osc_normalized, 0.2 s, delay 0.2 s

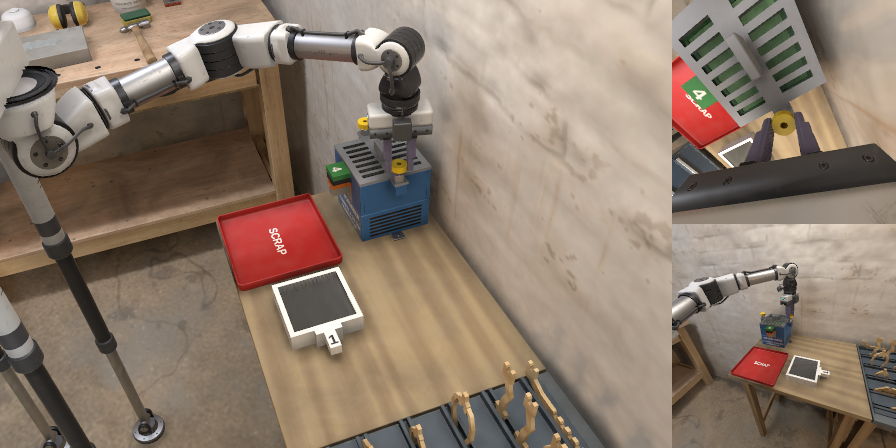R 866 -37 185, 0 0 -100, 100 -9 0, 29. Base. Camera 653 -978 865, 7 76 -65, 99 -14 -6

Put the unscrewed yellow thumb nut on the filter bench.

[-0.003, 0.003, 0.006, 0.004, 0.006, 0.343, 0.65, 0.000, 0.000, 0.000]
